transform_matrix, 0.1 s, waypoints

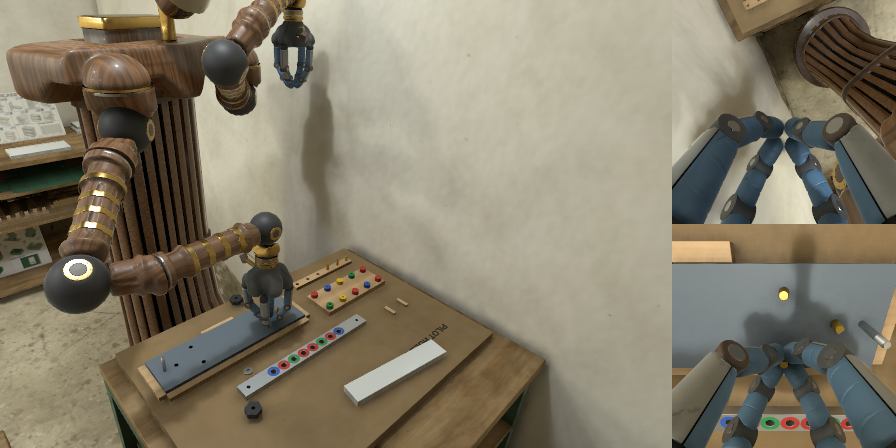R 467 -221 75, 0 0 -100, 93 38 0, 4, tips 0 -11 179, 12 0 179, 0 12 179, -12 0 179. L 289 252 622, 0 0 -100, 0 -100 0, 10, tips 0 15 179, 14 0 178, 0 -15 179, -14 1 178. Base. Camera 978 -1024 867, -33 82 -46, 92 40 4
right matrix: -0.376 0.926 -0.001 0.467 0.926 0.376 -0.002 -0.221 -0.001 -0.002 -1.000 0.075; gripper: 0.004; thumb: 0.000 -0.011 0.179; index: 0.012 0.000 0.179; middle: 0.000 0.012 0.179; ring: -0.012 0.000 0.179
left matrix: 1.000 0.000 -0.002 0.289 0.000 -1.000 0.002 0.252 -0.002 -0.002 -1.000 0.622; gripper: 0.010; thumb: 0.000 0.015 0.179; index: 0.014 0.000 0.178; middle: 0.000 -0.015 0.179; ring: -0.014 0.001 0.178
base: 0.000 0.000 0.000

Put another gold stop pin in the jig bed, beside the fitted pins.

right matrix: -0.382 0.924 0.000 0.466 0.924 0.382 0.002 -0.220 0.002 0.001 -1.000 0.068; gripper: 0.000; thumb: 0.000 -0.002 0.173; index: -0.003 0.000 0.170; middle: 0.000 -0.002 0.170; ring: 0.002 0.000 0.170
left matrix: 1.000 0.000 -0.001 0.289 0.000 -1.000 0.001 0.252 -0.001 -0.001 -1.000 0.622; index: 0.015 0.000 0.179; ring: -0.015 0.000 0.179
